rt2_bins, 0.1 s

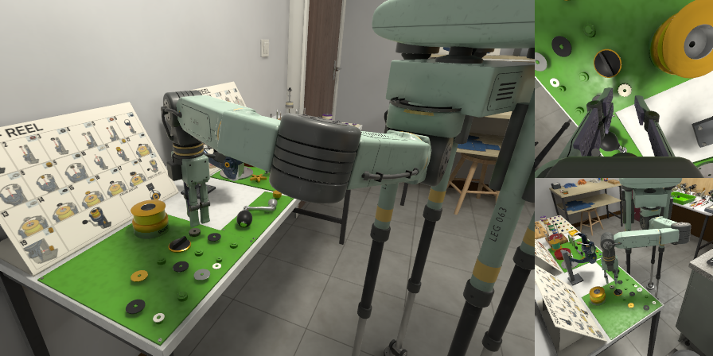R 616 -268 57, 0 0 -100, 11 -99 0, 35. Base. Camera 791 367 431, -46 -79 -41, -87 50 1

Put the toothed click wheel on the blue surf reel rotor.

0 129 128 125 128 128 128 181 128 128 128
